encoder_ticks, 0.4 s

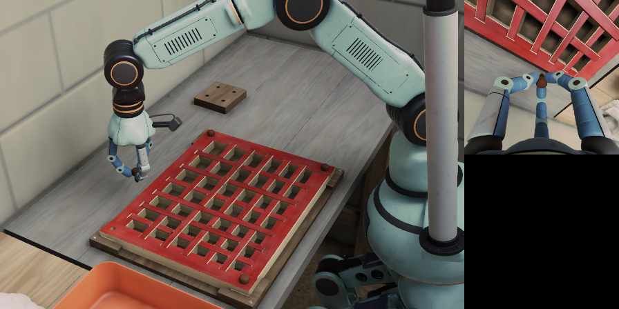R joints -26 31 73 -6 66 -52, 512 250 106, 0 -1 -100, 17 99 -1, 13, tips 0 -14 146, 12 7 146, -13 7 146. Torso joints 166. Base. Camera -2 1186 889, 25 -78 -58, -95 -31 0
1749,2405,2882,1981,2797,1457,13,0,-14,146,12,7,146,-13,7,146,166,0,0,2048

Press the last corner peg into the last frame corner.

1666,2519,2690,1973,2879,1533,0,0,0,139,-5,-2,136,5,-3,135,166,0,0,2048
